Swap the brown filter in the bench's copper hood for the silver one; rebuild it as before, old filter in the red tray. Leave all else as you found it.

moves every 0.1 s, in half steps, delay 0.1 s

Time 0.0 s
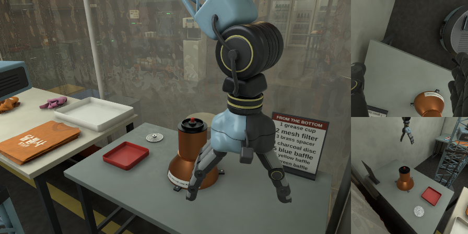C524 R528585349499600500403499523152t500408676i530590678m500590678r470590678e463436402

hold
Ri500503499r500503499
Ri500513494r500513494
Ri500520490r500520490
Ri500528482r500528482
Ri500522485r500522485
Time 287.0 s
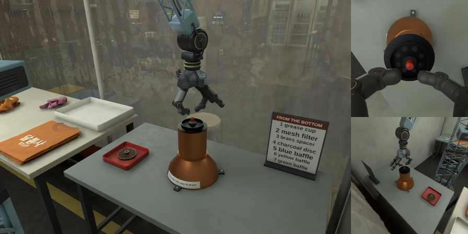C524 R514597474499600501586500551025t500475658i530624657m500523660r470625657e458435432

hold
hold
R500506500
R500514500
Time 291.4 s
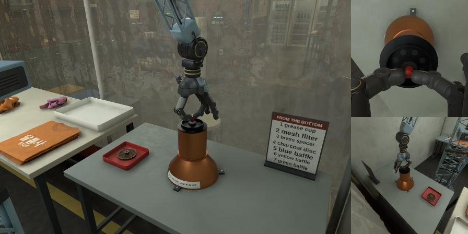C524 R514604474499600500586500550007t500482658i530597675m500513660r470595676e461440435

hold
R499510502
R499514502
R499518502
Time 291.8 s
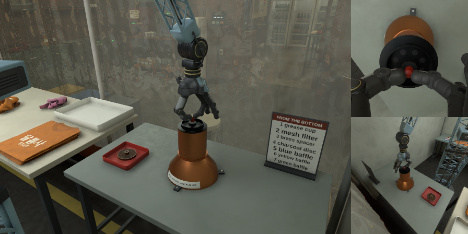C524 R514604474499600500586500550007t500482658i530598675m500513660r470598675e461440435

R499522502
R499526502
R500530500t500518490i500501499m500473483r500501499
R499534502t500515492i500502499m500476486r500502498
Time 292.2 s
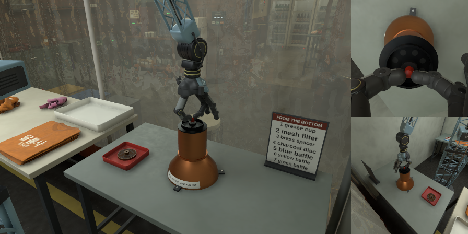C524 R514604474500600500586500550007t500482658i530598675m500513660r470598675e461440435

R499538502t500513493i500504498m500479488r500504497
R499542502t500511496i500506497m500483492r500506497
R499546502t500509498i500507496m500486495r500507496
R499546502t500507500i500507496m500489498r500508496
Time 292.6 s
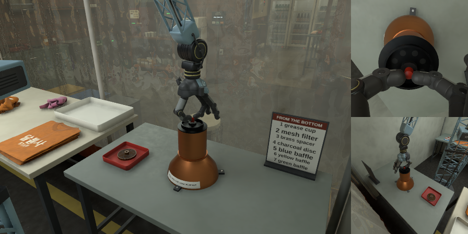C524 R514605474500600500586500550009t500481655i530603672m500514657r470603672e461441436

R499550502i500507496r500507496
R501502503i500506496r500506496
Rt500506502m500490501
Rt500504501i500504497m500493500r500504497
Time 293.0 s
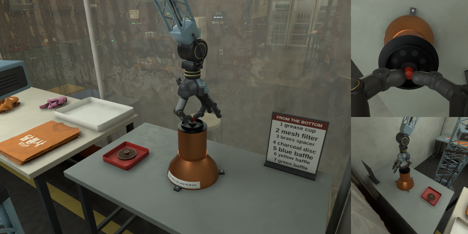C524 R514605474499600500586501550008t500481656i530611667m500513659r470611667e461440435

Ri500504497r500504497
Ri500504497r500504497
Ri500504497r500504498
R499506502
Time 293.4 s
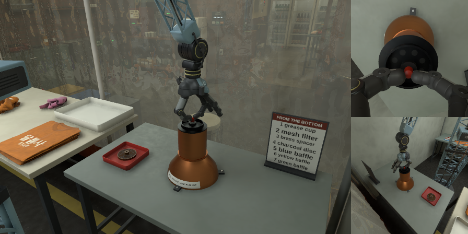C524 R514605474499600500586501550008t500481657i530615665m500513659r470615664e461440435

R497500501
R497498501r500502498
hold
R499498502m500493497
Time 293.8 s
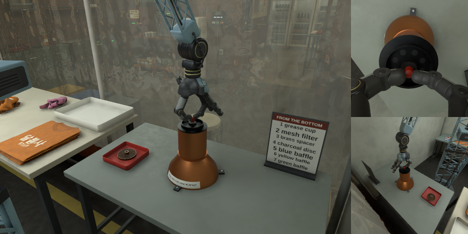C524 R514604474499600500586501550008t500482657i530617663m500513660r470617663e461440435

Rr500504497
hold
Rt500503499m500494498r500503497
Rt500501499m500498499r500499500
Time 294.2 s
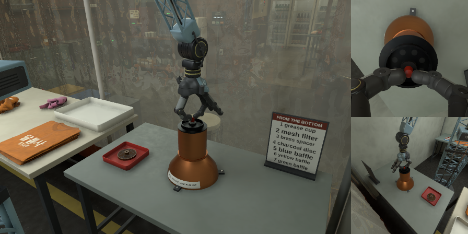C524 R514604474499600500586500550008t500482658i530617663m500513660r470618663e461440435

Rt500499500m500501500r500498502
R497502501
Rt500498500m500501500
Rt500498500m500502500
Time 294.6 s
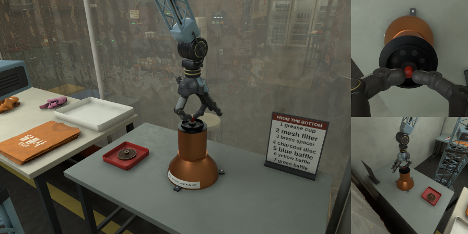C524 R514604474499600500586500551010t500481658i530617663m500514660r470615665e461440435

Rt500496500m500504500
Rt500494500i500503498m500509500r500503498
Rt500494500i500505496m500509500r500506495
Rt500496500i500506496m500506500r500506495
Ri500505496m500502500r500505495
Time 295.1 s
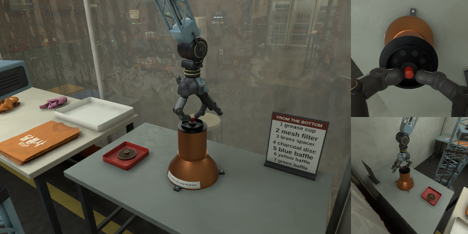C524 R514604474499600500586500551022t500476658i530619661m500522660r470618663e461440435

Rr500504496
R500498500r500504497
R500492500r500503497
R500482500r500505496
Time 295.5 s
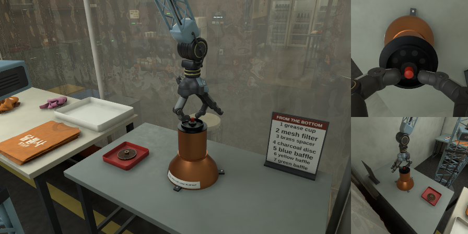C524 R514604474499600500586500551026t500474658i530624657m500524660r470620661e461440435

R500464500
R500448500
R500438500
R500440500
